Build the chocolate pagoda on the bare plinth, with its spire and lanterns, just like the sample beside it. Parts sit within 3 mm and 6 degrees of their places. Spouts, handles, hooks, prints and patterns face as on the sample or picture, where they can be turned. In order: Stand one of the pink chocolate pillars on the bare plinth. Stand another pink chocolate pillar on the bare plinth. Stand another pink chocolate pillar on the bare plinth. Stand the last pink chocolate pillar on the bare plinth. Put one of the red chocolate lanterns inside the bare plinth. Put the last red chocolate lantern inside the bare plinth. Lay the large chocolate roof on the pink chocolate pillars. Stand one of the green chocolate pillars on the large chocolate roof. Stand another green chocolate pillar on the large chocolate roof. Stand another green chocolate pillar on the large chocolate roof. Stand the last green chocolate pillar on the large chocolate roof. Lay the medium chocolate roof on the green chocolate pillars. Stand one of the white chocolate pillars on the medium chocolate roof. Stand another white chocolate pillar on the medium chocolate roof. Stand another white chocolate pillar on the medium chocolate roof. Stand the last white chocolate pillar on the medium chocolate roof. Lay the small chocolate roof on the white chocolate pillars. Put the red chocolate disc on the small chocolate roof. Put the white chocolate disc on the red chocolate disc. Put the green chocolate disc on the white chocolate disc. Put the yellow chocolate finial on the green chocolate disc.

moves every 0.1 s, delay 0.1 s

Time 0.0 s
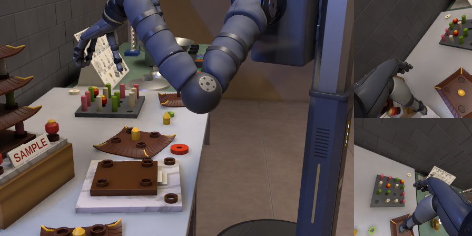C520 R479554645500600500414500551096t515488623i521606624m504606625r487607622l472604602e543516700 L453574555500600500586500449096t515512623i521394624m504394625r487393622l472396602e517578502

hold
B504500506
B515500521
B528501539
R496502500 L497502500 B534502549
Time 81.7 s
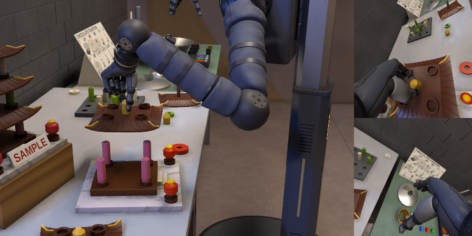C520 R513560724500600500406500533096t515488623i521606624m504606625r487607622l472604602e608533748 L470595529501600502548501412008t515469624i515437625m507455563r490458556l478458551e545587498

L501506457499497500500e508495496
L502508464
L502509471
L502509478e506493495
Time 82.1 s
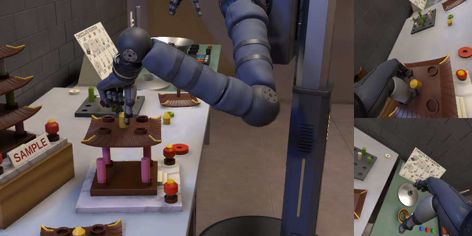C520 R513559724500600500406500533096t515488623i521606624m504606625r487607622l472604602e608533748 L471597510501600501553500415008t515469624i515437625m507455563r490458556l478458551e549584496

L502508485e508491494
L501507491500500500500e506492495
L500504496e504496497
L500501499
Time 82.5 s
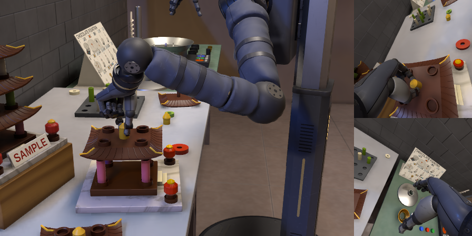C520 R513559723500600500406500533096t515488623i521606624m504606625r487607622l472604602e608533748 L472601503501600501553500415008t515469624i515437625m507455563r490458556l478458551e552581494

hold
hold
L500500501499500499500
L500502501498500499500
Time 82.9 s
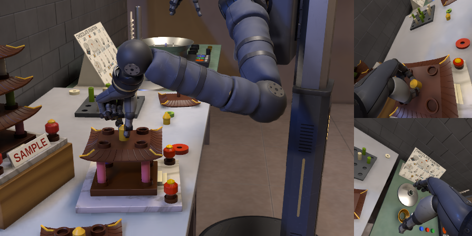C520 R513559724500600500406500533096t515488623i521606624m504606625r487607622l472604602e607533748 L472601503502600501553500415008t515469624i515437625m507455563r490458556l478458551e552581494

L500504500
L500506500
L500507500
L500507500
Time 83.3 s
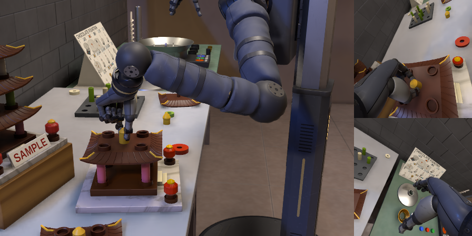C520 R513559724500600500406500533096t515488623i521606624m504606625r487607622l472604602e607533748 L472603503502600500553498415008t515469624i515437625m507455563r490458556l478458551e552581494

L500505500
L500503500
hold
L501500500
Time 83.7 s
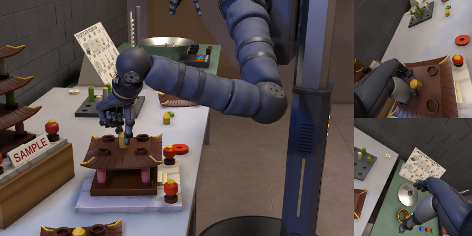C520 R513559724500600500406500533096t515488623i521606624m504606625r487607622l472604602e607533748 L472606503502600500553498415008t515469624i515437625m507455563r490458556l478458551e553582495

hold
hold
L500500501t501486496i502513496
Lt501495499i501504499
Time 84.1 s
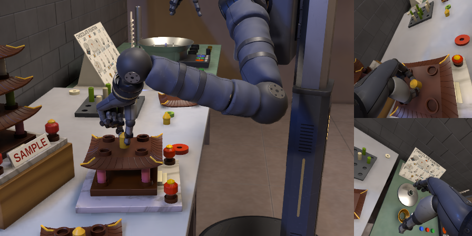C520 R513559724500600500406500533096t515488623i521606624m504606625r487607622l472604602e607533748 L472606503502600500553498415008t515469624i515437625m507455563r490458556l478458551e553582495

Lt500501500i500499500
Lt500502500i500498500
Lt500503500i500497500
Lt500503500i500496500
Li500498500
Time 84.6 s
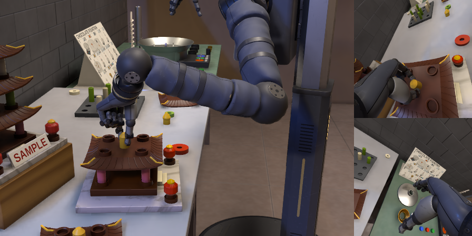C520 R513560724500600500406500533096t515488623i521606624m504606625r487607622l472604602e607533748 L472606503502600500553498415013t515472624i515433625m507455563r490458556l478458551e553582495

Lt500503500i500498500m500501504r500500503l501502502
L500499500t500503500m500502507r500501504l500501502
L500494500i500498500m500502507r501503504l501502505
L500488500m500500506r500501505l500500504
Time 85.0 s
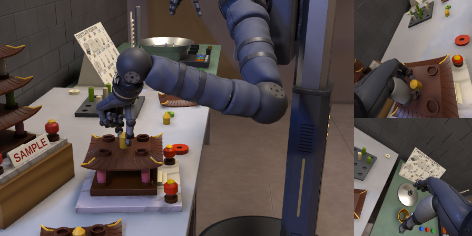C520 R513560724500600500406500533096t515488623i521606624m504606625r487607622l472604602e608533748 L472606503502600500553498415016t515475624i515431625m507457568r490458559l478459553e553582495

L500483500m499499505l500501503
L500480504r500500504l500500502
L499483520r500500502l500500502
L498488538m500500501r500500502
